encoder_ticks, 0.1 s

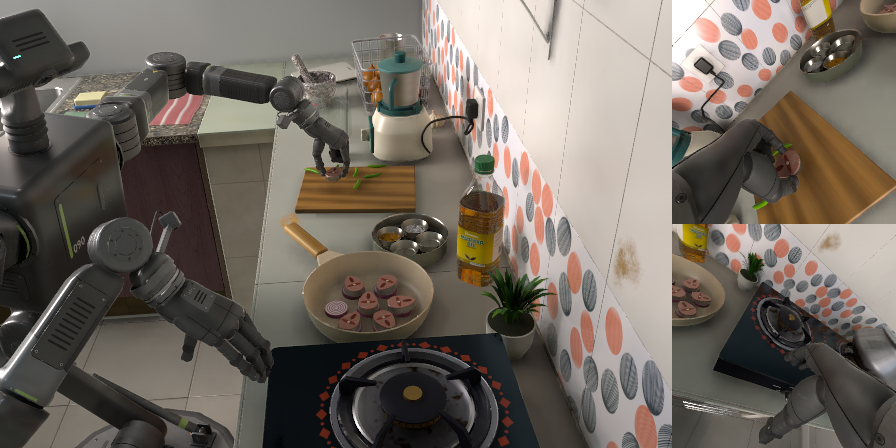R joints 70 59 -40 130 -117 101 -125, 433 -244 985, 0 0 -100, 100 0 0, 96, tips 15 -12 123, 21 106 124, 4 106 125, -13 107 122, -28 104 102. L joints 92 98 -94 102 87 -45 4, 418 531 861, 0 0 -100, -100 2 0, 20, tips 15 -22 124, 15 -70 125, 7 -44 71, -10 -40 63, -21 -39 57. Torso joints 224. Base. Camera 763 -859 1631, -21 81 -54, 98 20 -7
2840,2714,1590,3532,711,3194,631,96,15,-12,123,21,106,124,4,106,125,-13,107,122,-28,104,102,3094,3164,977,3211,3034,1536,2092,20,15,-22,124,15,-70,125,7,-44,71,-10,-40,63,-21,-39,57,224,0,0,2048

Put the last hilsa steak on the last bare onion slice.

2839,2715,1590,3532,711,3194,631,96,15,-12,123,21,106,124,4,106,125,-13,107,122,-28,104,102,3096,3161,982,3218,3038,1530,2086,6,15,-25,123,15,-66,125,7,-44,71,-10,-40,63,-21,-39,57,224,0,0,2048
